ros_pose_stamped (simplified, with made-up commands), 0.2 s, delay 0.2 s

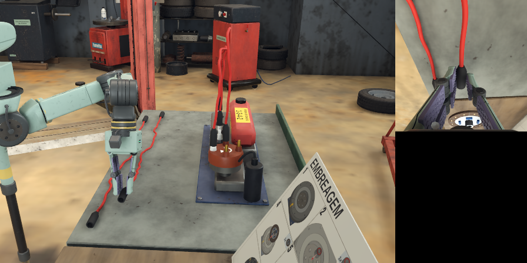R 634 -197 63, 1 -31 -95, 100 -4 3, 17. Base. Camera 869 -1044 573, -5 92 -38, 100 6 1
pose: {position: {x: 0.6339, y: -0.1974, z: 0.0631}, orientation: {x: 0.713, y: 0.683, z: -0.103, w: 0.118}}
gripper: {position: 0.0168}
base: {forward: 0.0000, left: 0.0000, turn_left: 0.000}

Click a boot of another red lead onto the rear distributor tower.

pose: {position: {x: 0.6446, y: -0.1955, z: 0.0827}, orientation: {x: 0.732, y: 0.672, z: -0.062, w: 0.095}}
gripper: {position: 0.0001}
